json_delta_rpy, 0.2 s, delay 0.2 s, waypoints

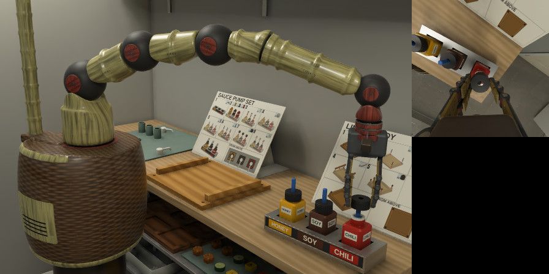R 215 -817 176, 0 1 -100, 31 -95 -1, 46. Base. Camera -938 -1148 664, 78 56 -28, 58 -82 0

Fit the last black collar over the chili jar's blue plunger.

{"arm": {"position": {"x": 0.0, "y": 1.7, "z": -5.3}, "rotation": {"roll": 0.2, "pitch": 0.1, "yaw": 3.2}, "grip": 0.29}, "base": {"forward": -0.2, "left": -0.5, "turn_left": 0.0}}
